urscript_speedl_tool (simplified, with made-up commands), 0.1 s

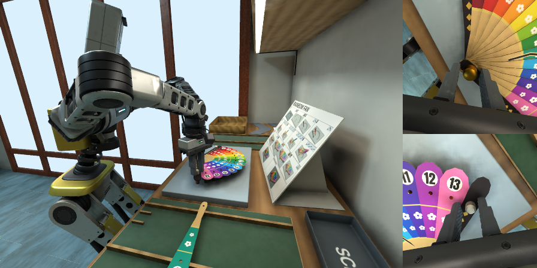R -26 293 580, 0 100 0, -71 0 -70, 25. L -40 290 755, 0 100 0, 64 0 -77, 30. Base. Camera 1186, -1 27 96, 100 4 0

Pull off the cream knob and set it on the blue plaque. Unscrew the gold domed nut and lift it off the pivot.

right: speedl(in_tool([0.000, 0.001, 0.003, 0.00, 0.00, 0.00]), a=5)
right: rq_move(255)
left: speedl(in_tool([0.000, 0.000, 0.000, 0.00, 0.00, 0.00]), a=5)
left: rq_move(255)
set_base([0.000, 0.000, 0.00])
